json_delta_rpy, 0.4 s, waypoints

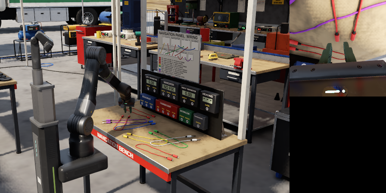R 559 243 60, 35 36 -87, -71 71 0, 28. Base. Camera -794 -1802 878, 57 77 -28, 81 -59 0

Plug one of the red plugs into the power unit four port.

{"arm": {"position": {"x": 13.8, "y": 13.1, "z": -42.2}, "rotation": {"roll": -0.8, "pitch": 0.7, "yaw": -1.7}}, "base": {"forward": 0.0, "left": 0.1, "turn_left": 0.0}}
